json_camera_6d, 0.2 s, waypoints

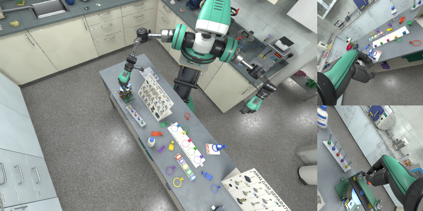R -267 -156 1171, -20 51 84, -42 73 -55, 0, tips 16 37 124, 17 51 126, 6 45 65, -10 42 57, -22 41 52. L 617 29 1065, -10 46 88, 62 -67 42, 18, tips 15 -31 124, 23 -64 125, 6 -63 125, -10 -40 66, -22 -39 59. Base. Camera 1214, 10 -45 -88
{"right": {"position": [-0.267, -0.156, 1.171], "rotation": [0.887, 0.456, -0.068, -0.416, 0.727, -0.546], "gripper": 0.000, "thumb": [0.016, 0.037, 0.124], "index": [0.017, 0.051, 0.126], "middle": [0.006, 0.045, 0.065], "ring": [-0.010, 0.042, 0.057], "little": [-0.022, 0.041, 0.052]}, "left": {"position": [0.617, 0.029, 1.065], "rotation": [-0.781, -0.587, 0.213, 0.616, -0.669, 0.415], "gripper": 0.018, "thumb": [0.015, -0.031, 0.124], "index": [0.023, -0.064, 0.125], "middle": [0.006, -0.063, 0.125], "ring": [-0.010, -0.040, 0.066], "little": [-0.022, -0.039, 0.059]}, "base": [0.000, 0.000, 0.000]}

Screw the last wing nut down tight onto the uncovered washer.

{"right": {"position": [-0.267, -0.155, 1.171], "rotation": [0.887, 0.457, -0.067, -0.416, 0.728, -0.546], "gripper": 0.000, "thumb": [0.017, 0.046, 0.122], "index": [0.017, 0.047, 0.123], "middle": [0.006, 0.044, 0.065], "ring": [-0.011, 0.041, 0.058], "little": [-0.021, 0.041, 0.052]}, "left": {"position": [0.616, 0.030, 1.064], "rotation": [-0.781, -0.587, 0.213, 0.616, -0.669, 0.415], "gripper": 0.018, "thumb": [0.015, -0.029, 0.124], "index": [0.025, -0.064, 0.125], "middle": [0.006, -0.063, 0.125], "ring": [-0.010, -0.039, 0.066], "little": [-0.021, -0.039, 0.059]}, "base": [0.000, 0.000, -0.001]}
